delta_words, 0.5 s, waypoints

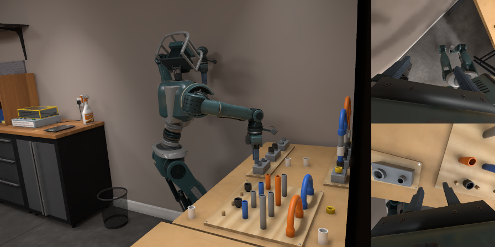R 289 484 1370, -1 100 -1, -8 -1 -100, 48. L 116 174 2141, 0 100 -1, 7 -1 -100, 110. Base. Camera 585, -2 21 98, 100 8 0

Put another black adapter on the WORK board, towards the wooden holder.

R left 64 down 26 near 115 ccw 35 tipleft 1 L right 0 B500500500
